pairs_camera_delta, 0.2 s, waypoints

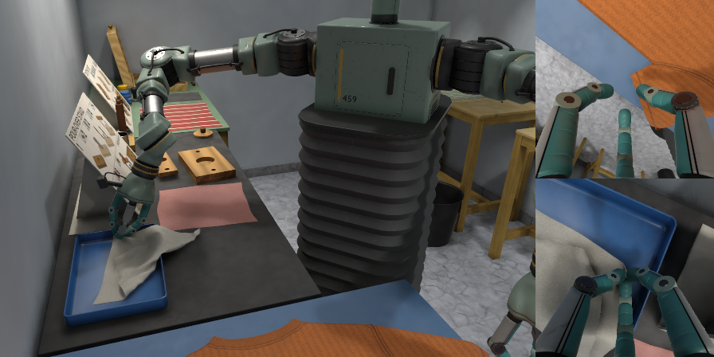R -349 127 1077, -39 91 15, -20 -24 95, 2, tips 0 -7 148, 9 6 148, -8 6 148. L 359 267 612, -3 96 29, -99 -5 9, 34, tips 0 25 147, 22 -12 147, -22 -12 147. Base. Camera 607, -1 -91 -42

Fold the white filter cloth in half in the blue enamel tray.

R: position x=+3 y=+4 z=-8 rotation rx=+0.0 ry=-0.8 rz=-0.4 grip=+2 thumb thumb_x=+0 thumb_y=+15 thumb_z=-8 index index_x=-19 index_y=-11 index_z=-13 middle middle_x=+17 middle_y=-11 middle_z=-12 | L: position x=+0 y=-1 z=+0 index index_x=+0 index_y=+0 index_z=+0 middle middle_x=+0 middle_y=+0 middle_z=+0 | base forward=+0 left=+0 turn_left=-0.5
